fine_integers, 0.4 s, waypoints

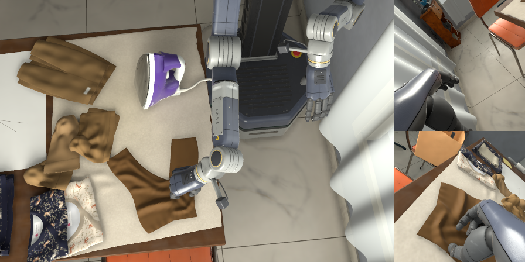R 659 -390 25, 6 -2 -100, 8 -100 3, 15, tips 15 26 124, 16 68 125, 6 43 74, -10 40 66, -21 39 59. L 428 -4 119, 0 0 -100, -100 0 0, 96, tips 15 12 123, 21 -106 124, 4 -106 125, -13 -107 122, -28 -104 102. Camera 946 -378 1320, -35 3 -94, 9 100 0
65894,-39042,2506,31122,1333,954,1465,1490,2583,12438,1557,6753,12531,642,4344,7388,-983,3994,6580,-2125,3914,5938,42786,-417,11890,22211,-22212,-43,9600,1502,1198,12309,2112,-10566,12424,402,-10619,12530,-1256,-10690,12154,-2816,-10436,10223

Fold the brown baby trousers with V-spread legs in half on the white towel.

65834,-39028,1933,31127,1329,956,1467,1495,2593,12439,1542,6786,12534,635,4351,7374,-993,4007,6584,-2143,3910,5967,42781,-415,11884,22212,-22220,-26,9600,1502,1198,12309,2112,-10566,12424,402,-10619,12530,-1256,-10690,12154,-2816,-10436,10223
